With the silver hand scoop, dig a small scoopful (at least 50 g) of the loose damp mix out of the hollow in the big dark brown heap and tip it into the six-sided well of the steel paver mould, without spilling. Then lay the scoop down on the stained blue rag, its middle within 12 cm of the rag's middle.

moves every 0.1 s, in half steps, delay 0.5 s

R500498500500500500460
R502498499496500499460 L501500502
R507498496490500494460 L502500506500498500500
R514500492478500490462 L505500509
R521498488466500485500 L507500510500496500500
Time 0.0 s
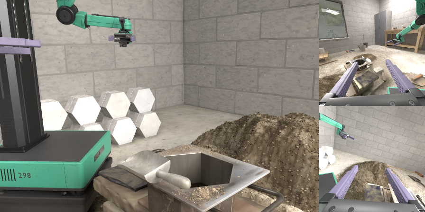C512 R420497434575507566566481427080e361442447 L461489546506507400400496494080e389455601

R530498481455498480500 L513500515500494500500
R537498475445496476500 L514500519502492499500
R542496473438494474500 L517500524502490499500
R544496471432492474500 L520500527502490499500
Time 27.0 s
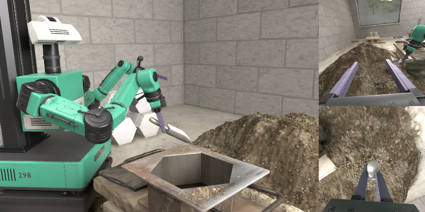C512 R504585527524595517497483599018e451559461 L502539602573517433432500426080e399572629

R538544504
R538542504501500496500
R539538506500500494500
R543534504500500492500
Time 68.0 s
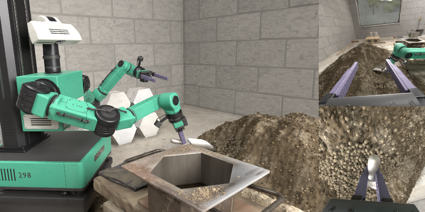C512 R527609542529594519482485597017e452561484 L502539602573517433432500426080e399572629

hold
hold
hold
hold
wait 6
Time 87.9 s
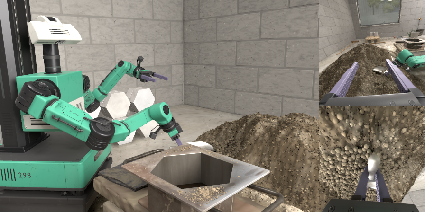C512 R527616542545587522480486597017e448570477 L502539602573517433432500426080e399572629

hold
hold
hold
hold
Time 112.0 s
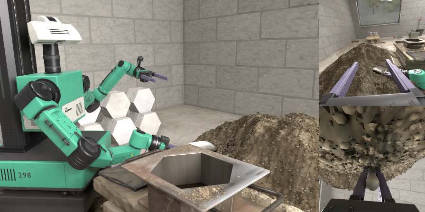C512 R530616542590538522481490598022e435585469 L502539602573517433432500426080e399572629

hold
hold
hold
hold
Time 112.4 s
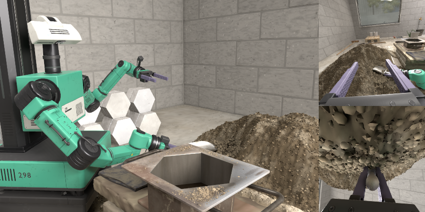C512 R530616542590538522481490598022e435585469 L502539602573517433432500426080e399572629

hold
hold
R497482497497502505500
R492464494497502511500
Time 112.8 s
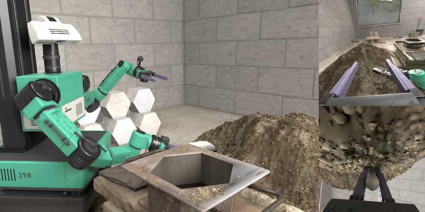C512 R530616542590538522481490598022e435585469 L502539602573517433432500426080e399572629

R485442492495502520500e522476483
R478428488493502527500e530466481
R459428480492502531500
R444436472493502533500
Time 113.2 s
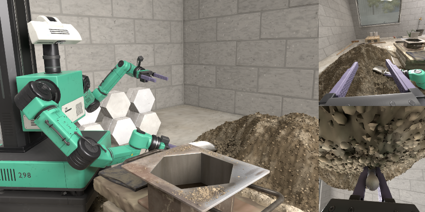C512 R530616542590538522481490598022e435585469 L502539602573517433432500426080e399572629

R434442465493500533500
R429448462493500533500
R431468463493502533500
R444488464493502533500
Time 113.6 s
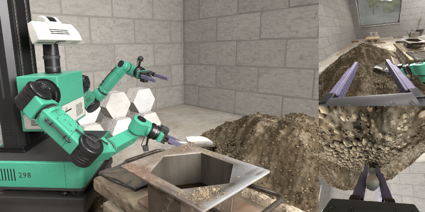C512 R527605540583552519483490598021e439580466 L502539602573517433432500426080e399572629

R472510475494500524500
R503526489496500516500
R527534499498500509500e506494507
R539534506e509492510
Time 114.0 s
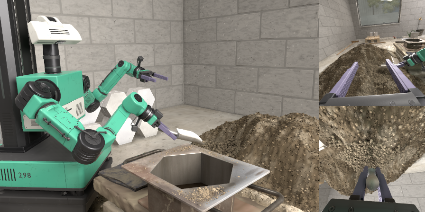C512 R513593533568572516486491599021e441576462 L502539602573517433432500426080e399572629

R546528508500500500500
R552522506
R554514506
R554510507
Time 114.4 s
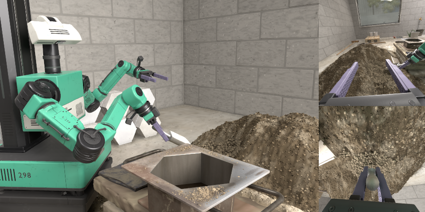C512 R507595528553584512488493599021e442575462 L502539602573517433432500426080e399572629

R554506507
R556504507
R555504505
R557504504
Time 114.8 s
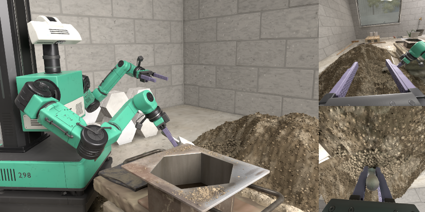C512 R517601529552585512488493599021e444573465 L502539602573517433432500426080e399572629

R555506505
R551504504
R547504505
R545504506501500496500
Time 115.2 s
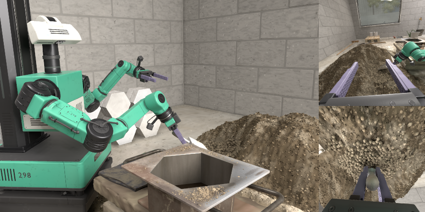C512 R528602531552585513488493599021e448569472 L502539602573517433432500426080e399572629

R543502504502500493500
R540504503
R536506502500500494500
R530506502
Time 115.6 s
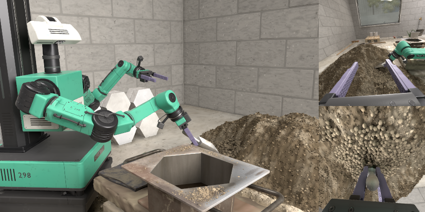C512 R539602533551585512488493599022e451563480 L502539602573517433432500426080e399572629

R525508499
R495504497500500500500
hold
hold
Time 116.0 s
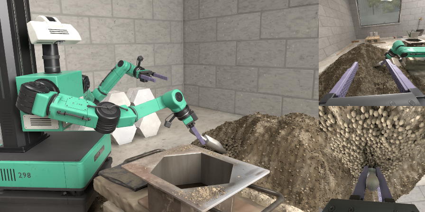C512 R545601534552584513488492599022e453558487 L502539602573517433432500426080e399572629

hold
R502504499
R499504498
hold
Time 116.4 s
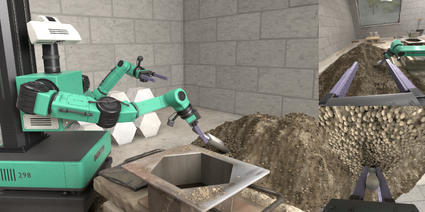C512 R548599535553584513488493599022e453556489 L502539602573517433432500426080e399572629

R499502498
R498500499
R495500497
hold
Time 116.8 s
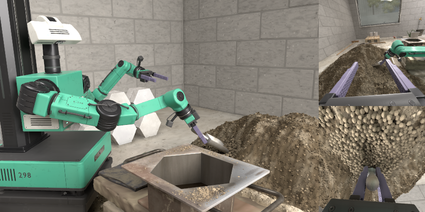C512 R547600535553584513488493599022e453557488 L502539602573517433432500426080e399572629

hold
hold
hold
hold
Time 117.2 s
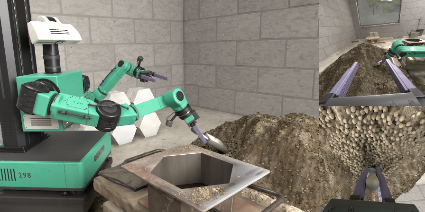C512 R547600534553584513488493599022e453557488 L502539602573517433432500426080e399572629

hold
hold
hold
hold
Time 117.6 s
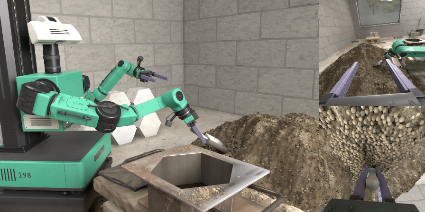C512 R546600534553584513488493599022e453558487 L502539602573517433432500426080e399572629

hold
hold
hold
hold
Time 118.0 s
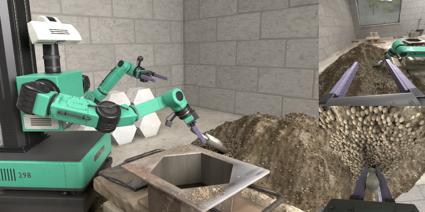C512 R546600534553584513488493599022e453558487 L502539602573517433432500426080e399572629

hold
hold
hold
hold
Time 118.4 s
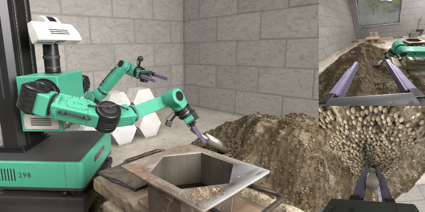C512 R546600534553584513488493599022e453558487 L502539602573517433432500426080e399572629

hold
hold
hold
hold
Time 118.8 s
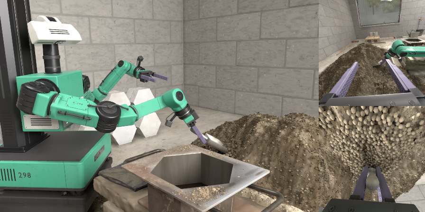C512 R546600534553584513488493599022e453558487 L502539602573517433432500426080e399572629

hold
hold
hold
hold
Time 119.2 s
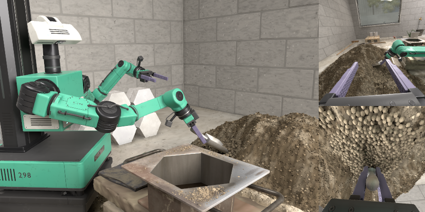C512 R546600534553584513488493599022e453558487 L502539602573517433432500426080e399572629

hold
hold
hold
hold
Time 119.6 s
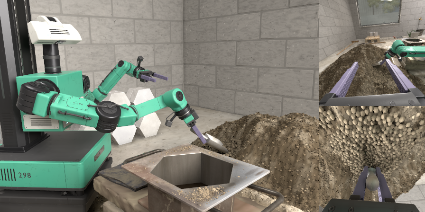C512 R546600534553584513488493599022e453558487 L502539602573517433432500426080e399572629

hold
hold
hold
hold
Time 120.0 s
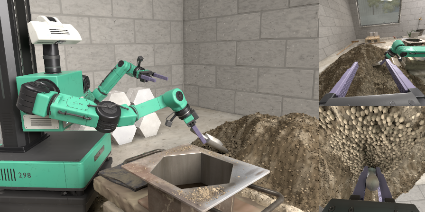C512 R546600534553584513488493599022e453558487 L502539602573517433432500426080e399572629

hold
hold
hold
hold
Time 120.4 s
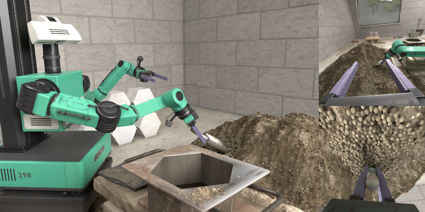C512 R546600534553584513488493599022e453558487 L502539602573517433432500426080e399572629

hold
hold
hold
hold
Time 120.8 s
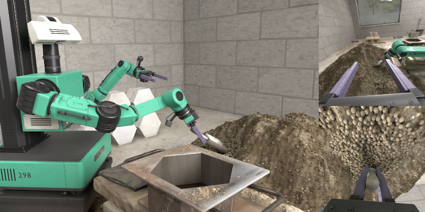C512 R546600534553584513488493599022e453558487 L502539602573517433432500426080e399572629

hold
hold
hold
hold
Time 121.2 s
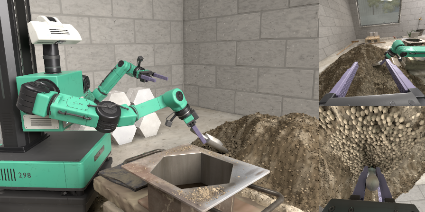C512 R546600534553584513488492599022e453558487 L502539602573517433432500426080e399572629

hold
hold
hold
hold
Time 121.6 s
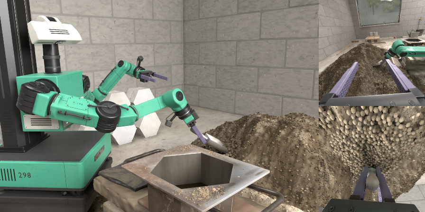C512 R546600534553584513488493599022e453558487 L502539602573517433432500426080e399572629

hold
hold
hold
hold
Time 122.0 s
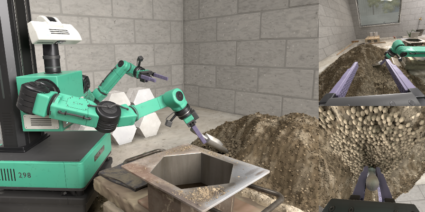C512 R546600534553584513488493599022e453558487 L502539602573517433432500426080e399572629

hold
hold
hold
hold
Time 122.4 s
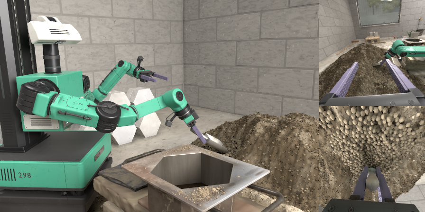C512 R546600534553584513488493599022e453558487 L502539602573517433432500426080e399572629

hold
hold
hold
hold
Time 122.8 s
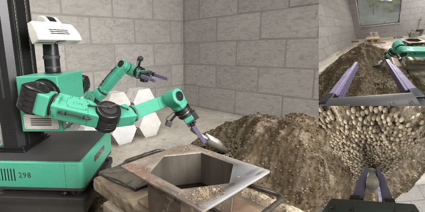C512 R546600534553584513488493599022e453558487 L502539602573517433432500426080e399572629

hold
hold
hold
hold
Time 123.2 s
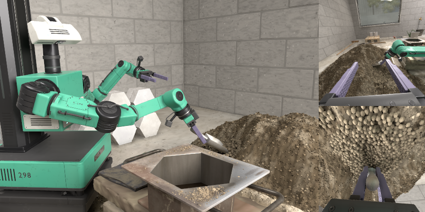C512 R546600534553584513488493599022e453558487 L502539602573517433432500426080e399572629

hold
hold
hold
hold
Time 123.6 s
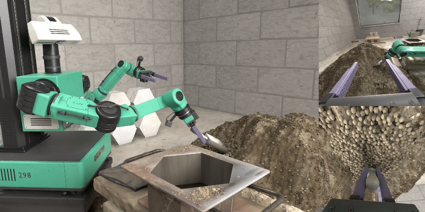C512 R546600534553584513488493599022e453558487 L502539602573517433432500426080e399572629

hold
hold
hold
hold
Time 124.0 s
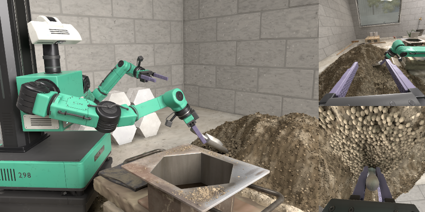C512 R546600534553584513488493599022e453558487 L502539602573517433432500426080e399572629

hold
hold
hold
hold
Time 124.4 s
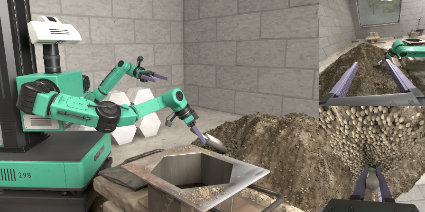C512 R546600534553584513488493599022e453558487 L502539602573517433432500426080e399572629

hold
hold
hold
hold
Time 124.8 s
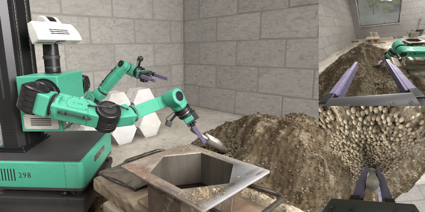C512 R546600534553584513488493599022e453558487 L502539602573517433432500426080e399572629

hold
hold
R501498498500500494500
R503496497501500487500
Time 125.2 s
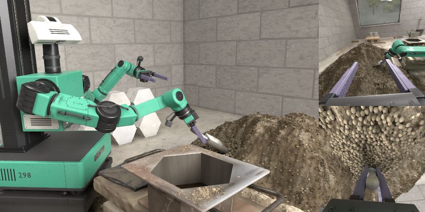C512 R546600534553584513488493599022e453558487 L502539602573517433432500426080e399572629

R512492499502500479500
R518490499501500468500
R519492501502498464500
R520494503504498462500
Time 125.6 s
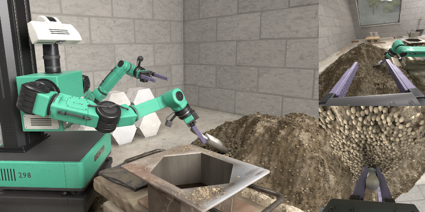C512 R546600534553584513488493599022e453558487 L502539602573517433432500426080e399572629

R518496503504498462500
R513500501504498463500
R508500500502500464500
R504500501502500464500
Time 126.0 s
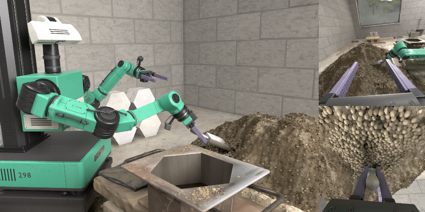C512 R548599534564576513487494599022e451563482 L502539602573517433432500426080e399572629

R499498502504500463500e480528489
R494500500505500465500
R492496500505498465500
R492492500505498465500
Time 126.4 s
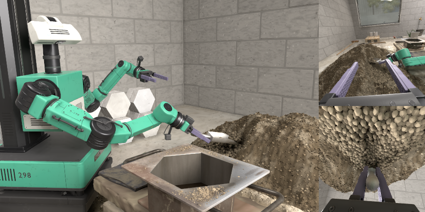C512 R551599534581556516484495599022e447571477 L502539602573517433432500426080e399572629

R492480500505500467500
R490468501505500467500
R489456499505500465500
R489452499505498465500
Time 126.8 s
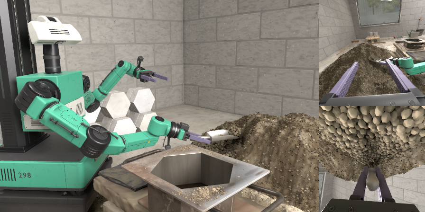C512 R551599534593533516484497599021e443577475 L502539602573517433432500426080e399572629

R487440499505498465500
R487434499505500467500
R490444501506500476500
R494460500503500482500
